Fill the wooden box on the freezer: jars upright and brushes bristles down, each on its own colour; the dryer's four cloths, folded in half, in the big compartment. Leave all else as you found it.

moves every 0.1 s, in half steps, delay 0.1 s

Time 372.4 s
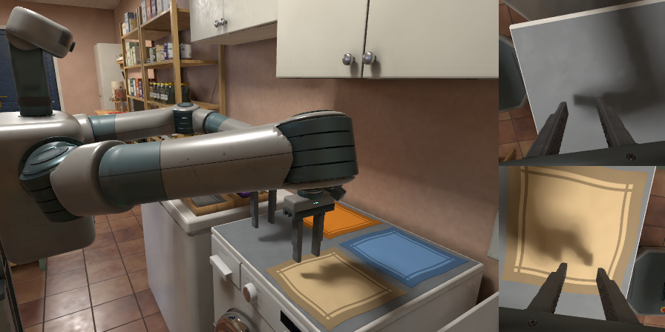C516 R541621433500600500413500451051e526530353 L515620480500600500587500548049e446541530

B506441499
B505446499
B505452500
B504461500
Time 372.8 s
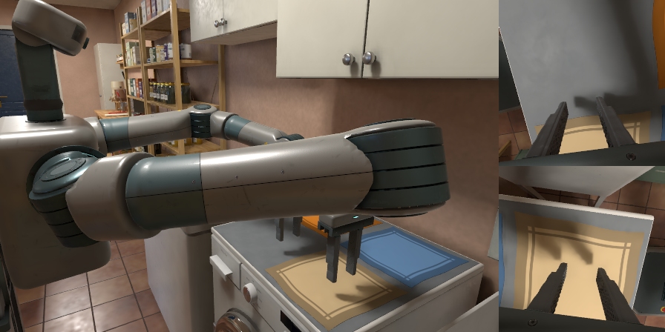C516 R558621413500600500413500451051e542530333 L532620460500600500587500548049e463541511

B503471499
B502482499
B501492500
hold
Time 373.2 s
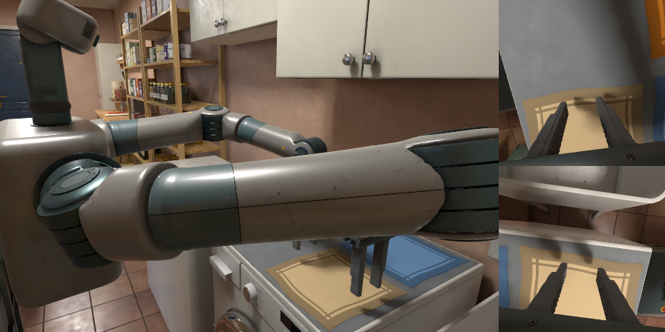C516 R567621402499600500413500451051e551529323 L541620449500600500588500548049e472541501

hold
hold
hold
hold
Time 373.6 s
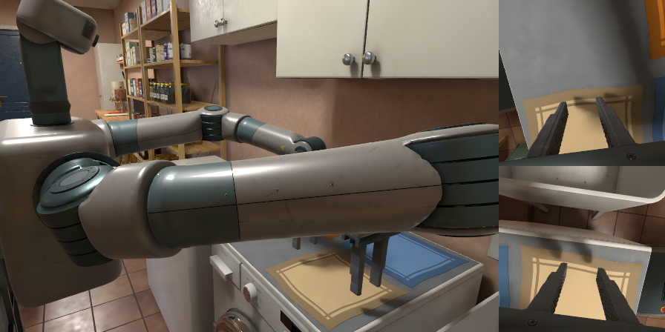C516 R567620403500600500413500451051e551530323 L541620450501600500588500548049e472541500

hold
hold
hold
R497504500 L497504500
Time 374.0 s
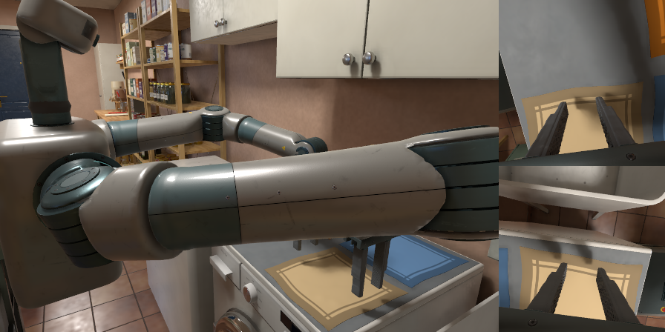C516 R567621402500600500413500451051e551530322 L541620449500600500588500548049e473541500

R497512500 L497512500
R497528500 L497528500
R496538502 L498542503
R495544504501502498500 L498548503
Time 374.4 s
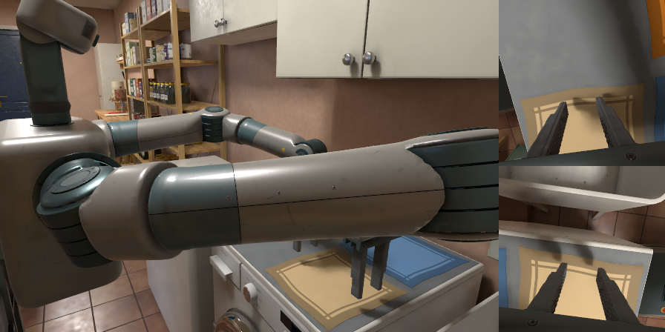C516 R567623402500600500413499451051e552531323 L541622449500600500588500548049e473542500

R495542504 L499548504
R496534502 L498538503500500500500
R497522500 L496526502
R497514500 L497514500
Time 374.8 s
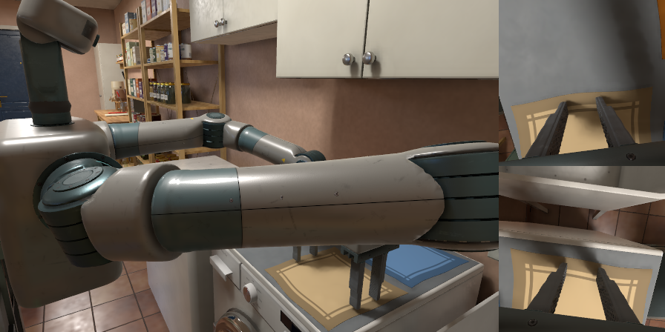C516 R567630403500600500412500452051e553534324 L541630450500600500588500548049e473547500

R497506500 L497508500
hold
R497502500500500500497
hold
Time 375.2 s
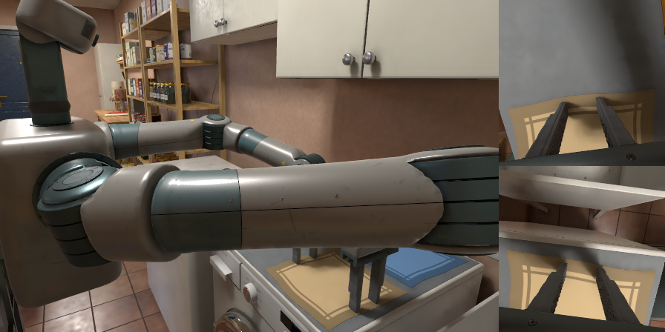C516 R567631403500600500412500452051e553535324 L541631450500600500588500548049e473548500

hold
hold
hold
R497502500500500500497 L497504500500500500497
hold
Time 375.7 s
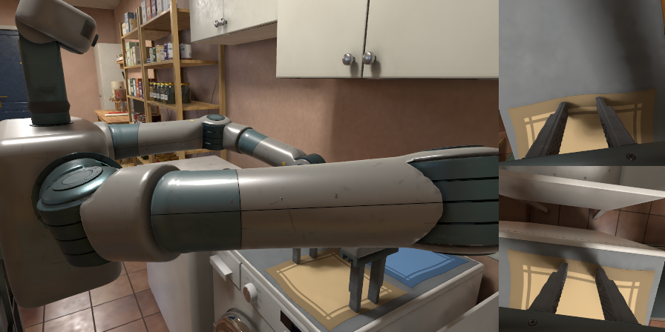C516 R567631403500600500412500452045e553535324 L541631450500600500588500548049e473548500

L497504500500500500497
hold
R497502500500500500497 L497504500500500500497
hold
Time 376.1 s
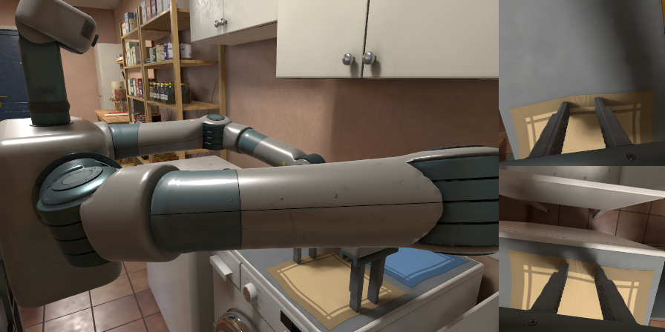C516 R567631403500600500412500452043e553535324 L541631450500600500588500548041e473548500

R497502500500500500497 L497504500500500500497
hold
hold
hold
R497502500500500500497 L497504500500500500497
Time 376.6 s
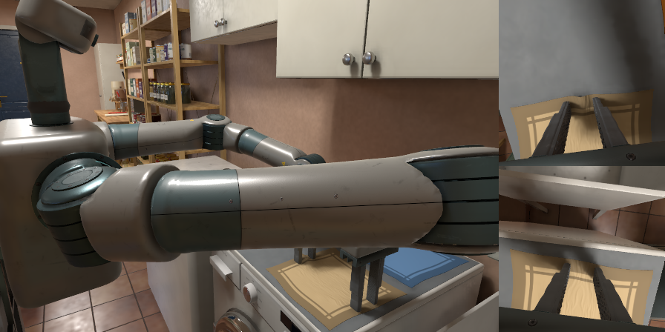C516 R567631403500600500412500452040e553535324 L541631450500600500588500548038e473548499

R497502500500500500497
R498502499500500500497 L497504500500500500497
hold
hold
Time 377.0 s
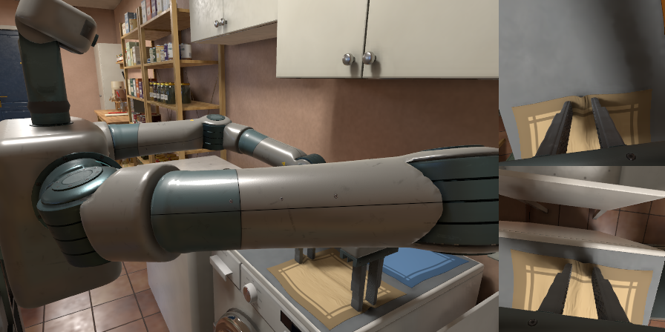C516 R567631403500600500412500452035e553535324 L541631450500600500588500548033e473548499

hold
R497502500500500500497 L497504500500500500497
hold
R497502500500500500497
hold
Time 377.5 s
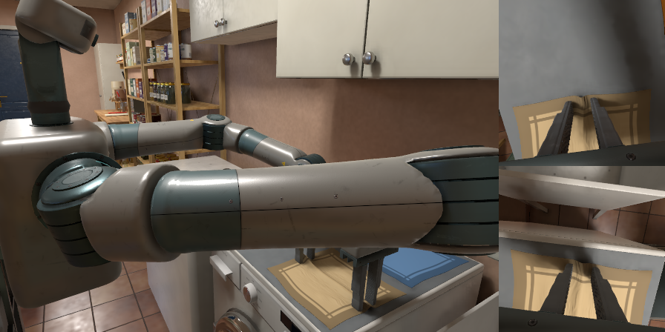C516 R567631403500600500412500452032e553535324 L541631450500600500588500548030e473548499

hold
hold
R498502499500500500497 L497504500498500499497
R498502499500500500497 L497504500498500499497
R498502499500500500497 L497504500500500500497
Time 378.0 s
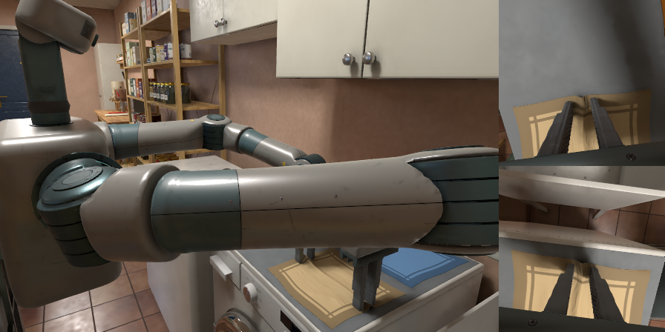C516 R567631403500600500412500452027e553535324 L541631450500600500588500548028e473548499

L497504500500500500500
hold
hold
R498502499498500499497 L497504500500500500497
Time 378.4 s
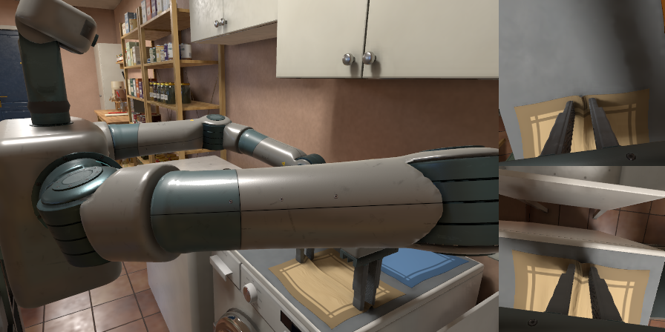C516 R567631403500600500412500452024e553535324 L541631450500600500588500548025e473548499

hold
R498502499500500500497 L497504500500500500497
R498502499500500500500
hold
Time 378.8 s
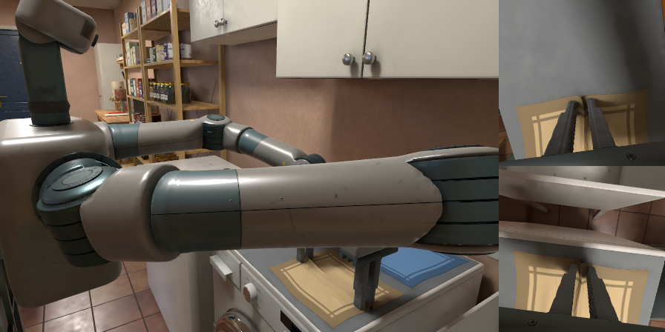C516 R567631403500600500412500452018e553535324 L541631450500600500588500548020e473548499

hold
R497502500500500500497 L499504502500500500497
L499504502500500500497
R497502500500500500497 L497504500498500499497
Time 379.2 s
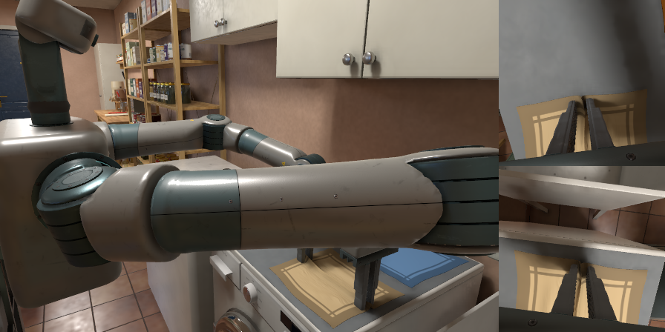C516 R567631403500600500412500452016e553535324 L541631450500600500588500548017e473548499

hold
L496504502498500499497
L497504500500500500500
hold
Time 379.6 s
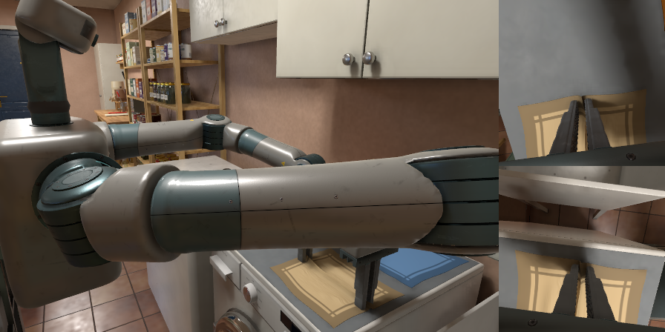C516 R567631403500600500412500452013e553535324 L541631450500600500588500548012e473548500

R500502500500500500497 L497504500500500500497
hold
R498502499500500500497 L496504502500500500497
hold
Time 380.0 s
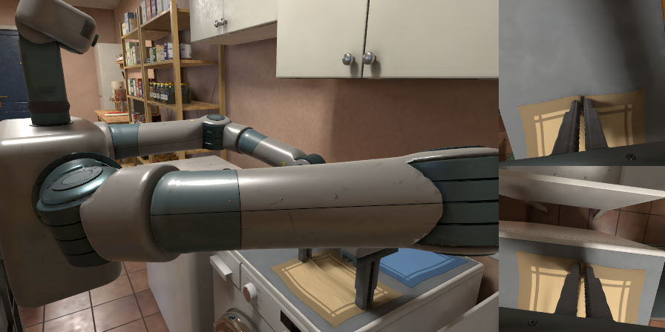C516 R567631403500600500412500452010e553535324 L541631450500600500588500548008e473548500

R498502499500500500504 L496504502500500500506
hold
hold
hold
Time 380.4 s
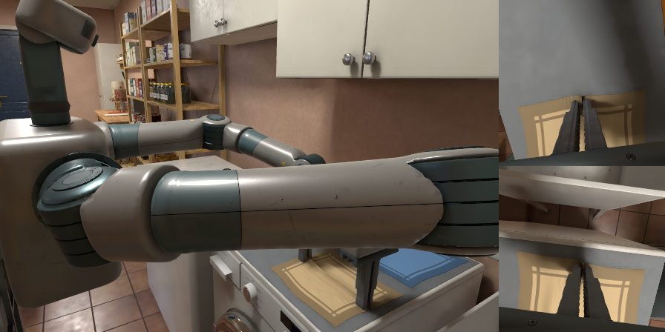C516 R567631403500600500412500452007e553535324 L541631450500600500588500548007e473548500

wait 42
R497502500498500499497 L497504500500500500497
hold
hold
hold
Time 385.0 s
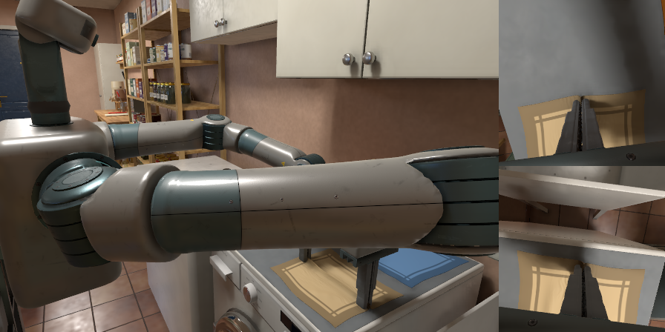C516 R567631403500600500412500452003e553535324 L541631450500600500588500548003e473548500

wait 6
R497496500 L497496500
R497486500 L497486500
R497464500 L497466500
R497444500e495474494 L496444502
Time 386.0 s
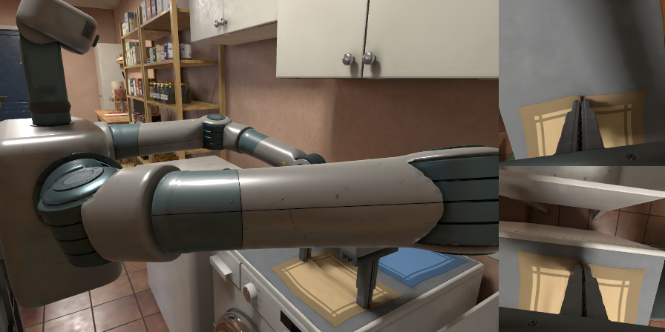C516 R567631403500600500412500452002e553535324 L541631450500600500588500548003e473547500

R497430500e494468495 L496430502
R496426499e492464494 L496426502
R498424499 L497426500
R498426499 L497426500
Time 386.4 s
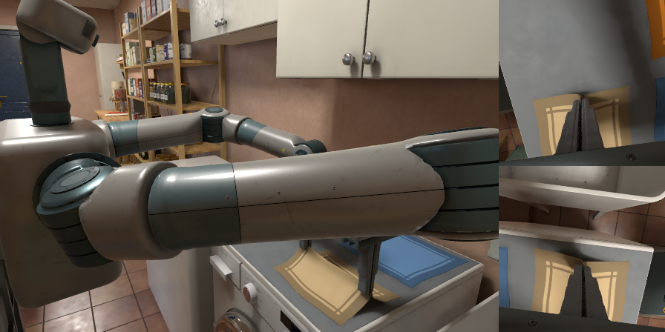C516 R567620403501600500412501452002e552530323 L541620450501600500588499548003e473542500

R498426499 L497426500499500502500
R497424500 L497424500
R497424500 L497424500
R496424502 L496424502
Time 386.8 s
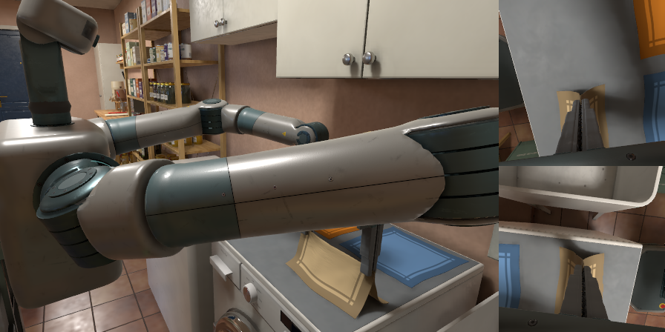C516 R567608403500600500412500452002e550525321 L541609450500600500588500548003e472535500

R495424504500500500500e492468504 L495426504
R492426514e493464510 L493426513501500498500
R485434531502500497500 L485434531502498497500
R478446551504498495500 L477446552505498494500
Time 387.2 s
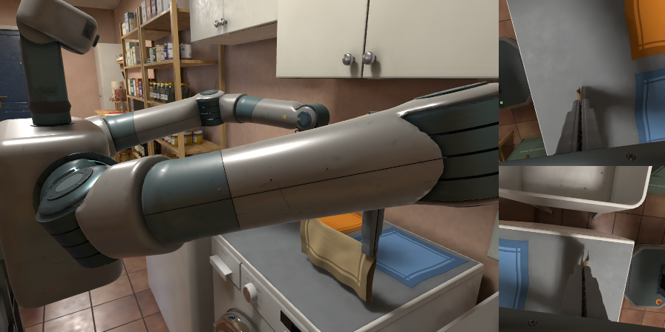C516 R567597404500600500412501452002e549520321 L541597451500600500588500548003e471529500

R471462570504498491500 L468462571506498492500
R466476584505498489500 L465478583505500489500
R464488590507500487500 L463488589507500487500
R464494590507500487500e504482572 L462494591507500487500
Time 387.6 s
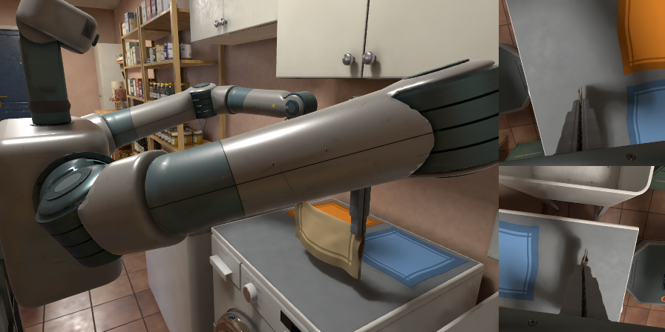C516 R563591415505600503413506451002e549515328 L537591462505600503587494549003e464524508

R463494589508500489500e500478574 L462496591508500489500
R462494591508500489500 L462496591508500489500
R462494591508500486500 L462494591508500489500
R462494593508498486500 L462494593508500489500
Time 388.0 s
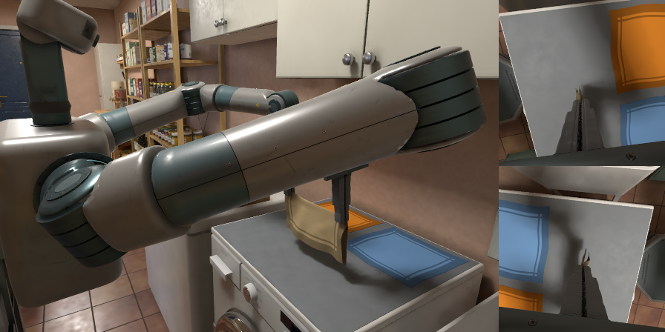C516 R557590429512599507413513452002e549512339 L531591476512599507586486548003e454523519

R462494593508498486500 L462494593507498487500
R462494593508498489500 L460494592507498487500
R463494592508500489500e488486588 L462494591507498487500
R463494592508500489500e485484585 L462494591508500489500
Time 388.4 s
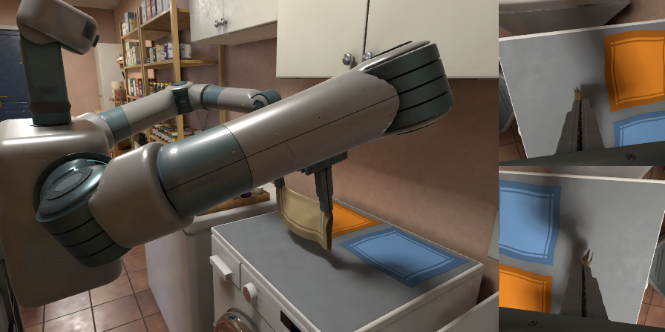C516 R552590444518598511415521452002e548509352 L525590491519598511585479548003e442523529

R463494592508500486500 L462494591508500489500
R464494590508498486500 L462496591508500489500
R463494589507498487500 L462496591507500487500
R463494589508498489500 L463496592507500487500e422510540
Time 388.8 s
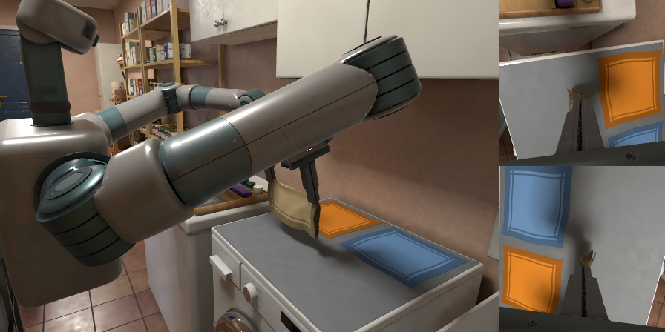C516 R546589459525596514417529453002e545506366 L519589506525596515583471547003e430524537

R463494589508500489500 L463494589507498487500
R464494590509500487500 L463492589508498489500
R464494590508500486500e464496590 L463492589508498489500
R464494590508500486500e460496589 L463494589508500489500
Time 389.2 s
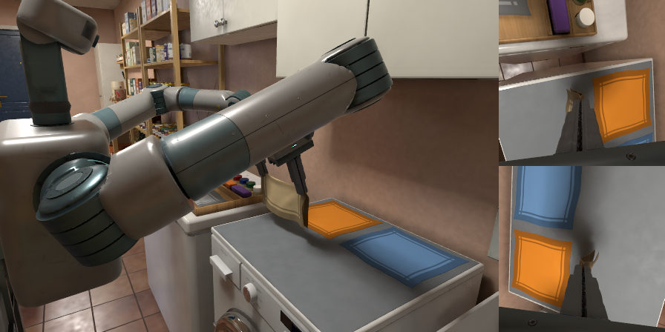C516 R540588474531593518419536454002e541505380 L514589521531593518581464547003e417525543

R463494589507500487500e458498588 L463494589507500487500
R464492590507498487500e458502586 L463494589507500487500
R463492589508498489500 L463492589509498487500
R464492587509498487500 L463494589509498487500
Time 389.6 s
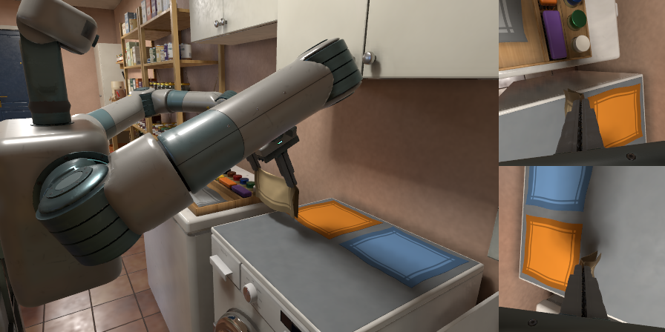C516 R535588489537590521422543455002e534504394 L508588535538590521578457545003e404528548

R464492587509500487500 L463494589509498487500
R465492586508500486500 L465492586507500487500
R471494570 L471492570505500489500
R479494549506500492500 L478494551
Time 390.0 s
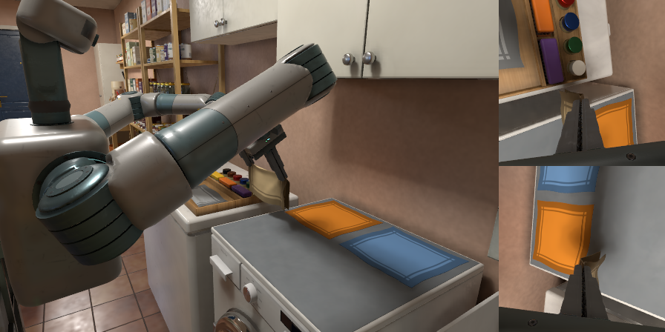C516 R529587503543587525425550456003e527505407 L502588550544586525575450544003e391532551

R490496527 L488496526
L496496509
R500498500
hold
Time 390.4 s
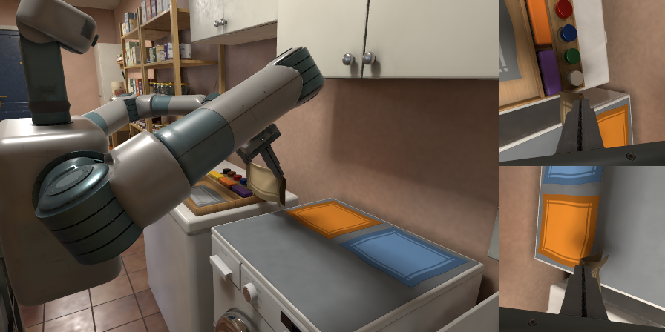C516 R527587508546585526426553457003e523506412 L500587555546585526573448543003e386534551

hold
hold
hold
R501498496 L501498496
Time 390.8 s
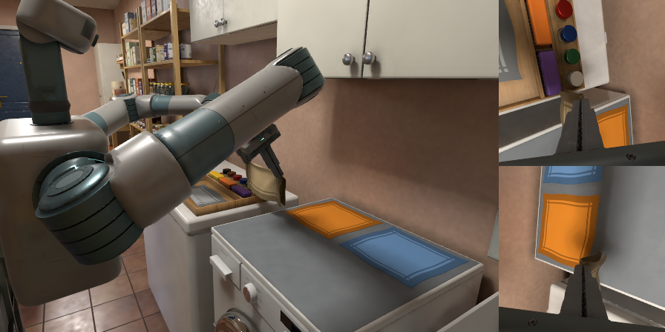C516 R527587508546585527427553457003e523506412 L500587555545585526573448543003e386534551

R503498492 L502498494
hold
hold
hold
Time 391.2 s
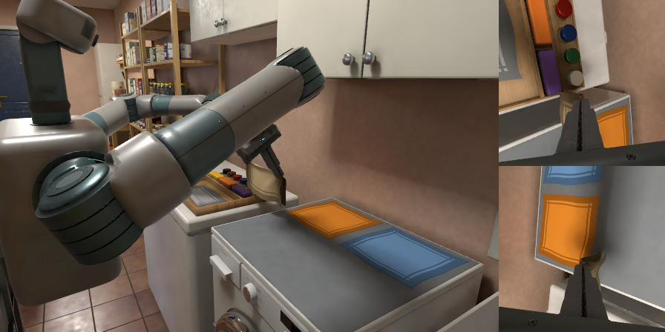C516 R528587508545585527427553457003e523506412 L501587555545585526573448543003e386534551

hold
hold
B499506500
B498515500
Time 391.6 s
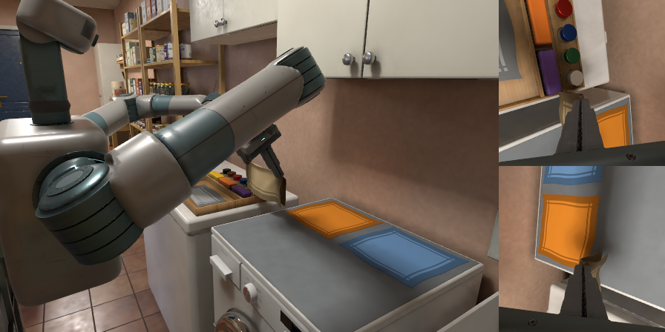C516 R528587508545585527426553457003e523506412 L501587555545585526573448543003e386534551

B497527500
L493498503 B496537500
B495546500
B494552500
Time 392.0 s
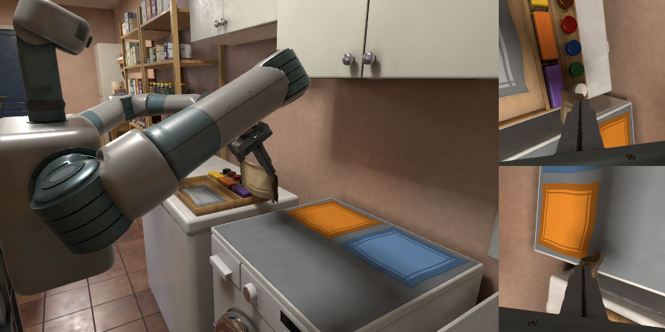C516 R519587517545585527426553458003e516506420 L492587564545585526574448543003e379534559

B493557500
B493560500
B493561500
B493560500
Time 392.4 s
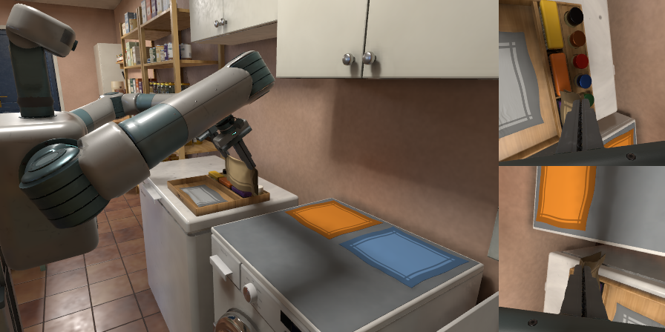C516 R502587537546585527427553457003e500506438 L475587583545585526573448543003e363534578

B493557500
B494553500
B495546500
B496537500
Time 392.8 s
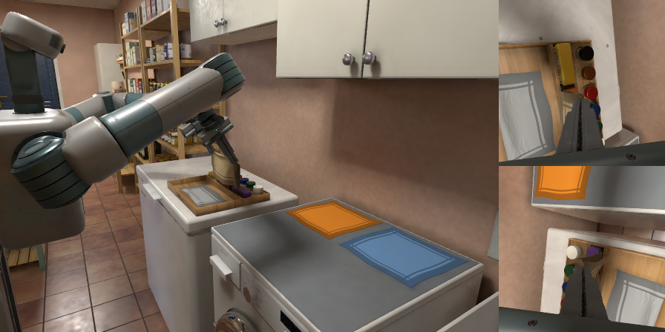C516 R486587555546585527427553457003e483506457 L459587602546585526573448543003e346534597

B497527501
B498516500
B499506500
hold
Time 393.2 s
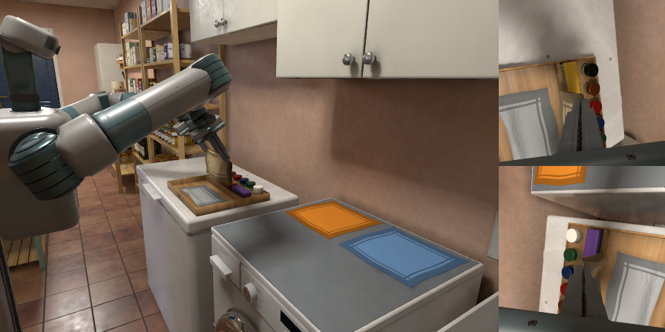C516 R479587563546585526427553457003e475506466 L452587609546585526573448543003e338533606

hold
hold
R494498501
hold
